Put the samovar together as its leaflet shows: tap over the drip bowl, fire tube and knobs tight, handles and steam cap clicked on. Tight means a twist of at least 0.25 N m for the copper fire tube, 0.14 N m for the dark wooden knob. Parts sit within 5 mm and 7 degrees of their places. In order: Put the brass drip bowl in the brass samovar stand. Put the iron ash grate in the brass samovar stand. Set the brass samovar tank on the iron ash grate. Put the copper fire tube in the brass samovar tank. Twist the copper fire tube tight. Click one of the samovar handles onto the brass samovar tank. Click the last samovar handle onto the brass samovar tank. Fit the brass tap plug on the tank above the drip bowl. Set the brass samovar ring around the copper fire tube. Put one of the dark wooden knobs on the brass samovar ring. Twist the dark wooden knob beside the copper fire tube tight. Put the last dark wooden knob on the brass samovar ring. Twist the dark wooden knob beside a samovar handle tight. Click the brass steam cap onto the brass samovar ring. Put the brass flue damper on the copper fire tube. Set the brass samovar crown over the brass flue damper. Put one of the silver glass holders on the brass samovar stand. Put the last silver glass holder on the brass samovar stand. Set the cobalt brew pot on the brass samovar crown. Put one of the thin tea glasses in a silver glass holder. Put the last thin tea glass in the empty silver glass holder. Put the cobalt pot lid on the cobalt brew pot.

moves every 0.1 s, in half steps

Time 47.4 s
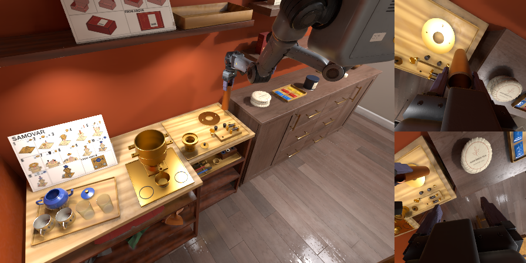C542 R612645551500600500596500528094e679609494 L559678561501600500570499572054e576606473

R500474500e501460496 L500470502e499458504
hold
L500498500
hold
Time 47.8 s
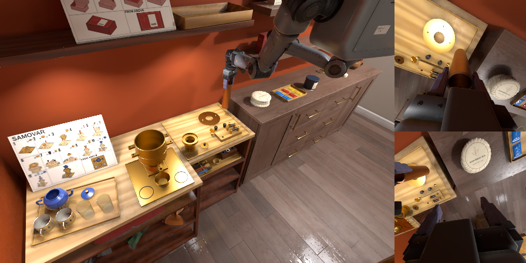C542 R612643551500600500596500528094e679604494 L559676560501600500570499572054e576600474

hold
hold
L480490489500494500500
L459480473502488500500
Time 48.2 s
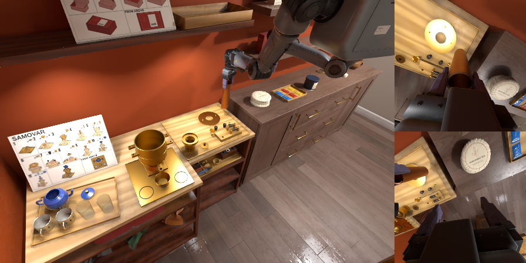C542 R612643552500600500596500528094e679604494 L556674559501600501568499574054e576601473

L436474457504482501500
L423468446504478501500
L420464439504476501500
L422464433503474503500
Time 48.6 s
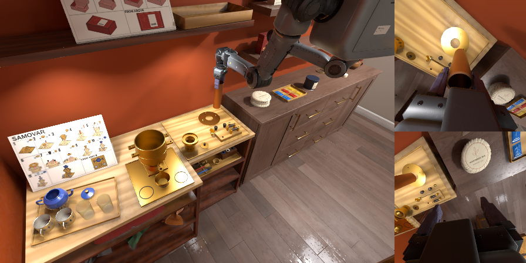C542 R612643551500600500596500528094e679604494 L539667546500600504554497584054e574606462

L427464430501474502500
L430464427502474500500
L433462423504474501500
L437462420503474503500
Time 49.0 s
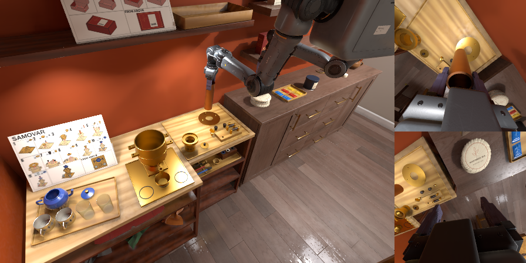C542 R612643551500600500596500528094e679604494 L524659530497600506536495593054e573609451

L442462419503472503500
L442462418503472503500
L442462418503470503500
L440462419503470503500
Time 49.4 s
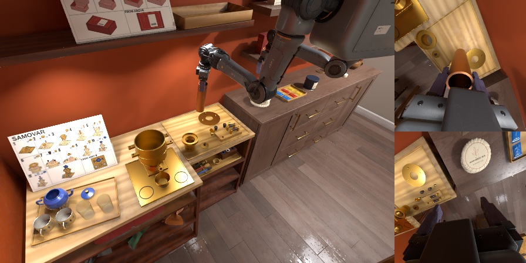C542 R612643551500600500596500528094e679604494 L511651511494599508514493599054e573611441

L433462423503468505500
L425462430505466505500
L419464438505468505500
L413470443505468505500
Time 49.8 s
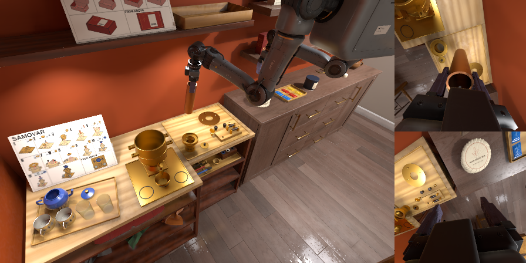C542 R612643551500600500596500528094e679604494 L494643496489599509490490599054e570611437

L408472446505468505500
L406474446503470505500
L409476444503470505500
L412476439503472505500
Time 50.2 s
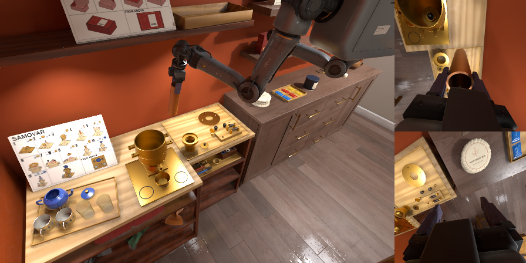C542 R612643551500600500596500528094e679604494 L474638484483598509468486594054e561609439

L416478434503472505500
L419480428501472502500
L427484422500474500500
L433488415499476498500
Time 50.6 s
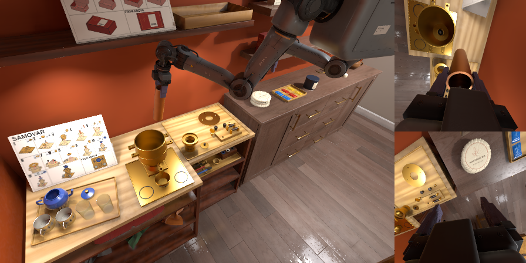C542 R612643551500600500596500528094e679604494 L457635467481598506449485585054e551605439

L445494408498476493500
L454500404499478489500
L465506402498480483500
L472508404497482481500
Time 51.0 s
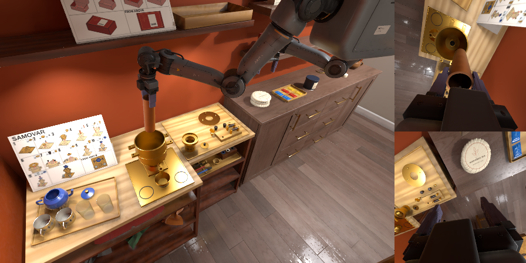C542 R612643552500600500596500528094e679604494 L447636446492600502435493575054e540600435

L483506421496488483500
L491506444499492487500
L497504472500496494500
hold
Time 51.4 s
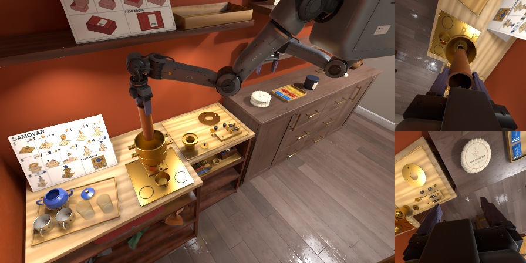C542 R612643551500600500596500528094e679604494 L446637435500600501431500572054e534596432

hold
L500516502
L500534502
L501548502
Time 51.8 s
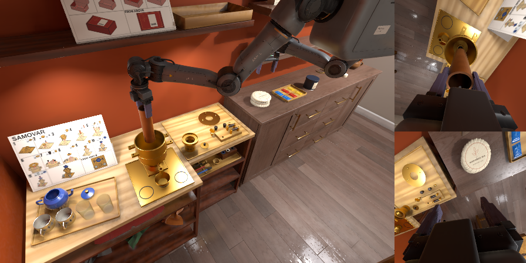C542 R612643551500600500596500528094e679604494 L446643436500600500431500572054e534596433

L500552502500500502500
L500554502
L500554500
L500554500
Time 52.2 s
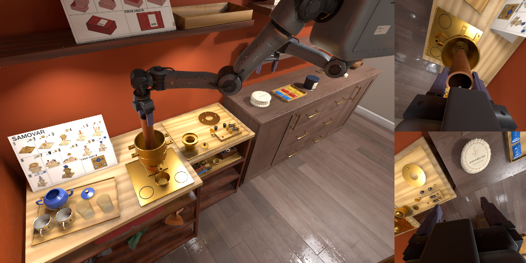C542 R612643552500600500596500528094e679604494 L446656436499600500431499572054e536597435

L500554500
L500554502
L500552500
L500544500
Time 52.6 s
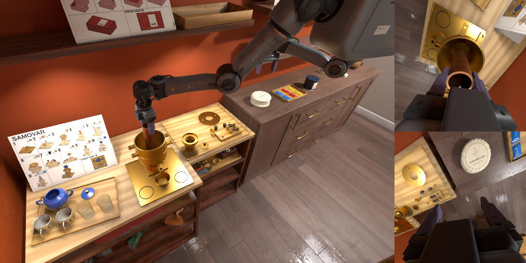C542 R612643552500600500596500528094e679604494 L446668436499600500431499572054e534596437

L500534500
L498518500
hold
hold
